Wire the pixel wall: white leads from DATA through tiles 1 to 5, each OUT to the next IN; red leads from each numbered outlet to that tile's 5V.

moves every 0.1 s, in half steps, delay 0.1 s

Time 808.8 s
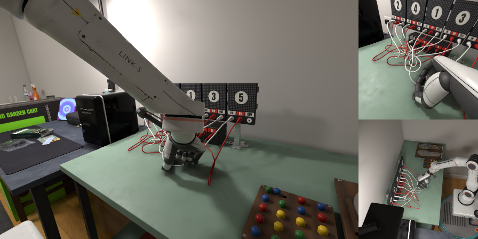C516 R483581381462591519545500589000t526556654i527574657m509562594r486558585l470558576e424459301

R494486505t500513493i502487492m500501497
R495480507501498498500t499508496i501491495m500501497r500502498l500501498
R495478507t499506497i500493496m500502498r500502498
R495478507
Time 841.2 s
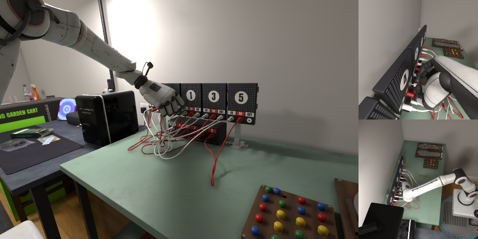C516 R489550443531586540577502436000t521555654i532578658m509563590r486561580l469559573e417471339

R499500502t505516492
R500498503
hold
hold
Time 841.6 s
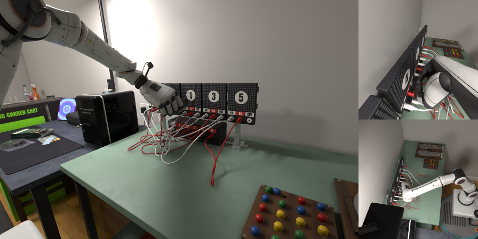C516 R489550444531586540577502437000t522560652i528573655m509564589r486561580l469559573e417471340

hold
Rt505513493i502487492m500500498r500501497l500501498
Rt504509495i502490494m500501496r500501498
R495498497t504506497i502494496m500500499r500500499l500500499
R492492494t503497499i499504499m500499508r500497506l501497505
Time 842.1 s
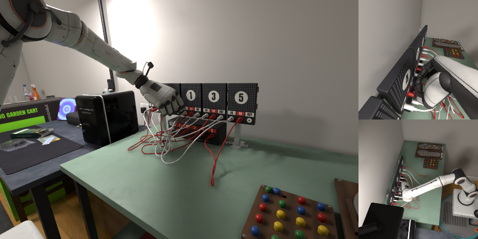C516 R490550444531586540577502437000t522559652i530573655m509565586r486562578l468560571e417471340

R484486484t501488502i497512502m500497515r500496512l502495508
R475482470t500487502i497514502m499498516r500497513l502496512
R465478456t500490502i498510502m499499511
R460478449t500497501i498504501r500499504
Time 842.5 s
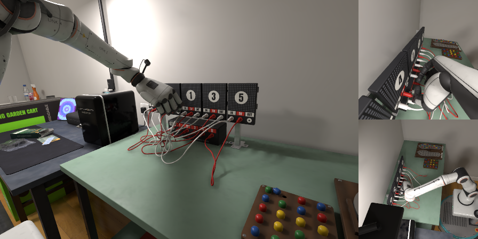C516 R486546439531586540577502437004t523548654i528585656m509562602r486558591l470555581e416469336

R464482454i499500500m500500502r500499502l500500502
R471486465i499499500
R484494481t500501500
R492500494i499499500
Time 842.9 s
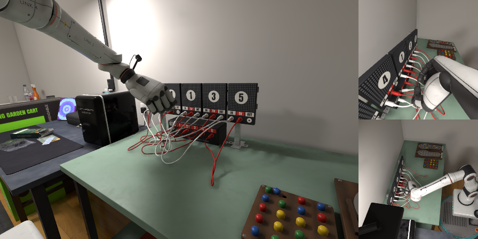C516 R480543431531586541577502437006t524547654i526587657m509562605r486557593l470555584e413464325

hold
Rt501501500
hold
R492496494
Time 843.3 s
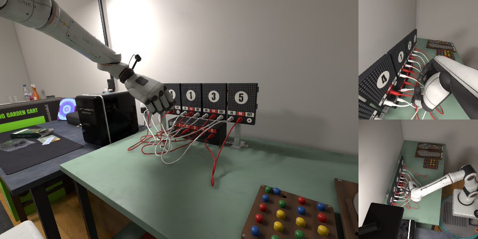C516 R479542430531586540577502437005t524547654i525586657m509562605r486557593l470555585e412463325

R484490484
R478482469500496497500
R475474455501490496500
R483474451501478491500
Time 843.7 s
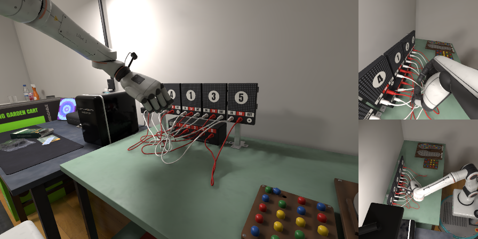C516 R476540425531586541579501438005t525548654i525586657m509562605r486557593l470555585e411462320

R495478455502466484500
R504486456501456481500
R510490455501452478500
R511494454504450478500
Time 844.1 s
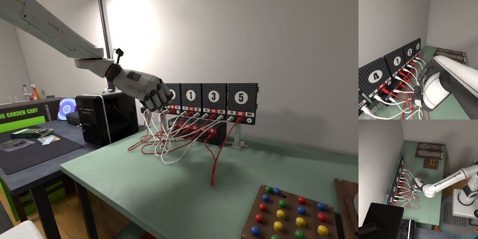C516 R476535417528583549591494458005t525548654i525586657m509562605r486557593l470555585e408457300

R511498454505450479500t500501500
R512500452504452481500
R512502452503456482500
R512502452502460484500
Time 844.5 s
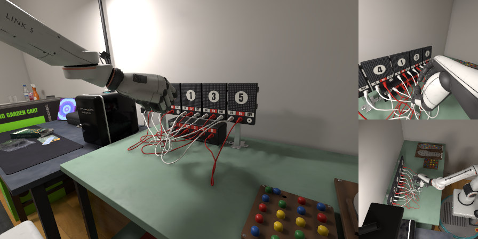C516 R478534406518577561598478498004t525549654i525586657m509562605r486557593l470555585e402459276

R512504452499462484500
R511508454495464487500
R511514457491466491500
R515514459487464493500
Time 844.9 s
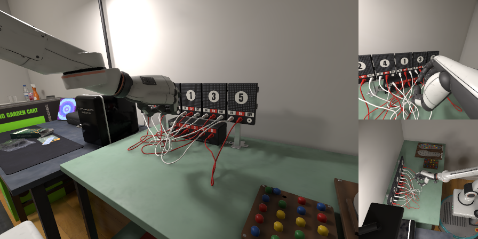C516 R480535396507577563591469527004t525549654i525586657m509562605r486557593l470555585e390463266

R515514459486464495500
R514518460483464500500
R514520463479462502500
R516524464475458507500
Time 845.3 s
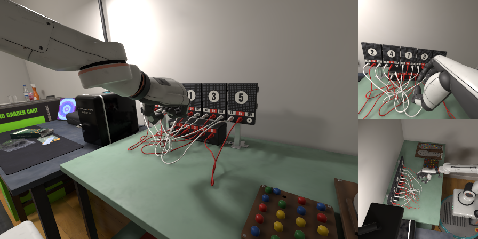C516 R483538387495583556581471550004t525549654i525586657m509562605r486557593l470555585e383463274

R516528464475454511500
R516528467473454513500
R515528472476456513500
R512526477480464510500
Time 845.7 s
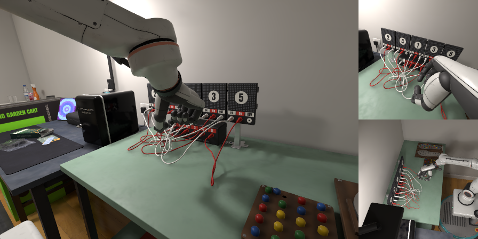C516 R485545377471590532558490581004t525549654i525586657m509562605r486557593l470555585e395458286

R508520486487474508500
R502510494492486504500
R498504499496494502500
hold
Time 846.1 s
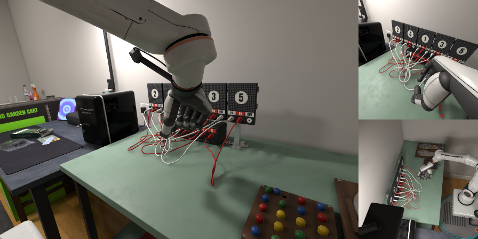C516 R487548373463591519544500590004t525549654i525586657m509562605r486557593l470555585e407457292

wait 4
R498502503
hold
R498502503
hold
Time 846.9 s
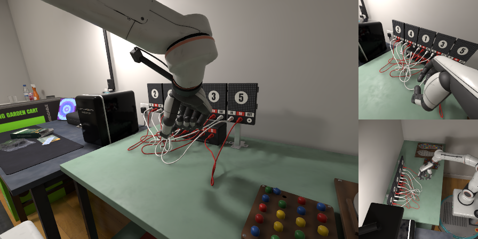C516 R486548373462591518544500590004t525549654i525586657m509562605r486557593l470555585e408457293

hold
R493516507
R490532515500502500500
R485552524500504500500
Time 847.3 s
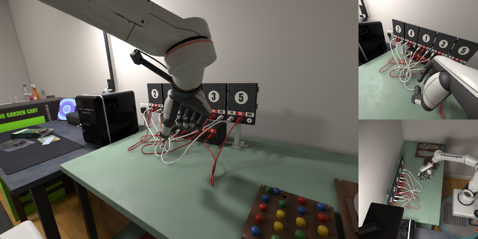C516 R486550374462591518544500590004t525549654i525586657m509562605r486557593l470555585e408457293

R482564529501504498500
R479572532501504498500
R479572532501506498500
R481570530
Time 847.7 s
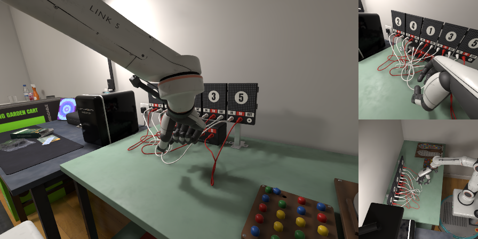C516 R482563380463591519546500589004t525549654i525586657m509562605r486557593l470555585e412457295

R483562527501504498500
R486552520
R492538511
R497532505
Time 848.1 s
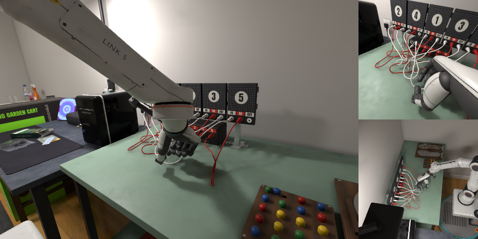C516 R479576385463591520548500588004t525549654i525586657m509562605r486557593l470555585e418458299

R498528503
R496522502500502500500
R496514502i500498499
R496508502
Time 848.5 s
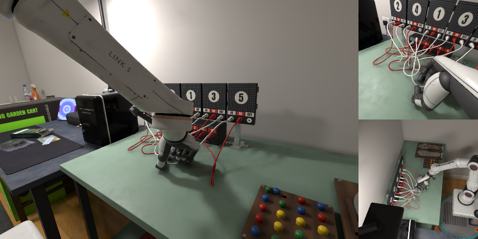C516 R479581386463591521549500587004t525549654i525586657m509562605r486557593l470555585e421459301

hold
Rt500503499i501496499m500500498r500501498l501501498
Rt500506498i501494497m500500495r500500496l501501496
Rt501509497i502491496r500500496
Rt501512496i502489495m500500495r500500496l501501496
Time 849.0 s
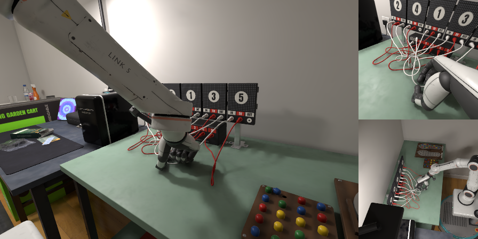C516 R479581386464591521549500587001t525550653i526584656m509562604r486557592l470556584e421459301

Rt501510496i501491496m500500496r500500496l501501496
Rt500507498i500493498m500500496r500500496
Rt500503499i500496499m500500496r500501496l500501497
Rt500502500i500497500m500500496r500501496l500501497
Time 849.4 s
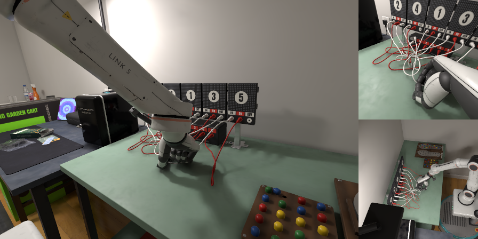C516 R479581386464591521549500587000t525557652i527577653m509562597r486557587l470557578e421459301

Rt500503499m500500496r500501496l500501497
Rt500504499i501496499m500500496r499501496l500501497
Rt500506498i501494498m500501497
R497502500t501508497i502492497m500502498r499502498l500501498
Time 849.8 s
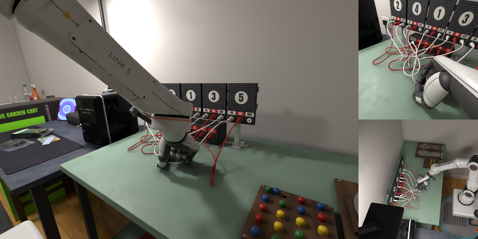C516 R479581386464591521549500587000t525557653i526577655m509562592r486558582l470558574e421459301

R499496502t501510496i502490496m500502498l500501499
R498488503t501512494i502489494r500502499
R498478506t500511495i501490495r500502499
R497470508500498500500t500506497i500494497
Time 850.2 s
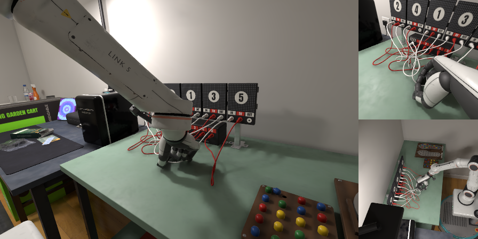C516 R479580386463591521549500587000t526558654i527576656m509564589r486560580l469560572e420458301

R499460512500496500500t500505498i501495498
R501452516500494500500
R505440521499490502500t500507497i501494497
R505432523500488503500
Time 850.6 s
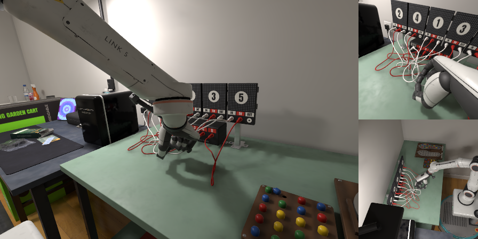C516 R480571388463591520547500588000t525557654i527577656m509564589r486561579l469560572e417458299

R507432525500488503500t500508496i501492496
R507432525500488503500t501510495i502491495
R506432526502486504500t501511494i502489494
R505434523502488504500t501513493i502488493
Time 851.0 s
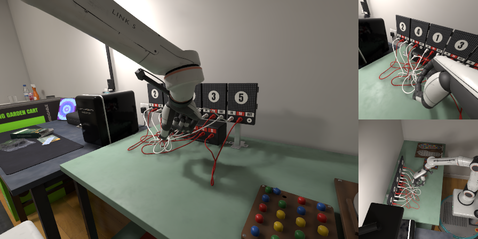C516 R481558393461590517540500592000t525558654i526577656m509564589r486561579l469560572e418458299

R503446520502490501500t501514493i502487493
R501464513502492501500i503487493
R500484507
Ri503486492
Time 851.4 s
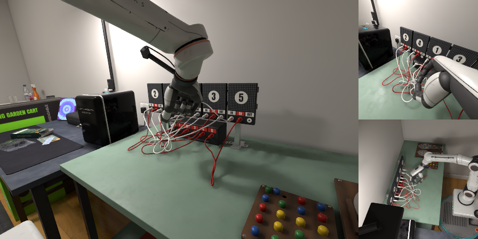C516 R483544397458590514531500595000t525558654i526577656m509564589r486561579l469560572e420458301

Rt500510494i500489494
R497502500t499506497i499493497
hold
hold
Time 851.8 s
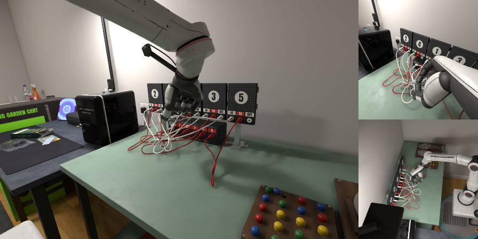C516 R483543397457589514531500595000t525558655i527577656m509564589r486561579l469560572e420458301

hold
R496502499t500507496
hold
hold
hold
